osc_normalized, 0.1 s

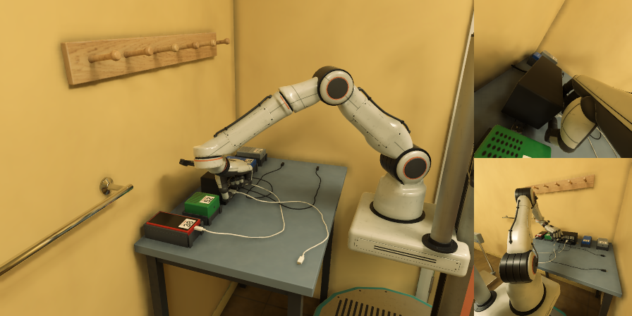R 608 135 33, 0 -23 -97, -1 -97 23, 11, tips 21 44 153, 25 91 156, 9 63 95, -14 57 83, -31 59 74. Base. Camera 69 1157 620, 42 -83 -36, -89 -45 -2

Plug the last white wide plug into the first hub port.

[-0.016, -0.001, 0.036, 0.021, 0.001, 0.006, 0.81, 0.000, 0.000, 0.000, -0.001, -0.009, 0.002, 0.000, 0.005, 0.015, 0.000, 0.000, 0.000, 0.000, -0.001, 0.008, 0.000, 0.000, 0.000]
